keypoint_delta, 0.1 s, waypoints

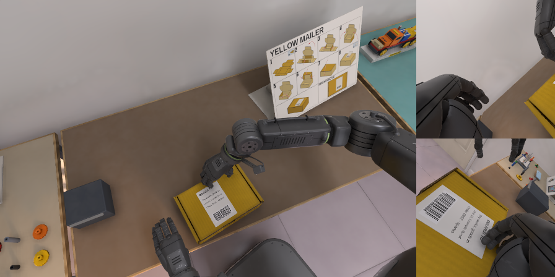R 17 699 221, 9 100 0, -90 8 -43, 50, tips 13 8 104, 18 71 105, 6 71 105, -10 71 102, -23 73 92. L -110 653 63, -31 82 49, 35 57 -74, 60, tips 13 -3 104, 18 -75 105, 3 -75 106, -11 -76 102, -23 -78 91. Base. Camera 793, -2 89 46, 100 3 0

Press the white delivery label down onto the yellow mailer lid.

R481500525501499498509500502i500500500m500496501r500500500l500500501 L499501501502503496499498502t500500500i500500500m500500500r500500501l500500500 B500500500
